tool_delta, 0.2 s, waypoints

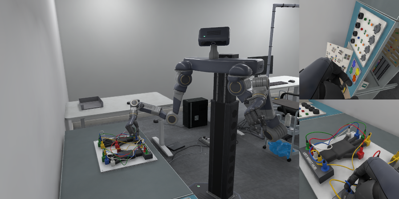R -116 615 1411, 39 86 -33, -65 0 -76, 0, tips 15 37 124, 17 56 125, 7 44 70, -10 40 62, -22 40 55. L 461 376 869, 23 77 -60, 93 0 36, 11, tips 15 -28 124, 15 -66 126, 6 -43 74, -10 -40 66, -22 -39 60. Base. Camera 1451, -1 25 97, 100 4 0

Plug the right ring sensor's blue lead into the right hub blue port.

R498502492499501501509t501495500i497511501m500500503r500500503l500500504 L500500499500500499501t500499500i500500500m500500500r500500500l501500499 B500500500
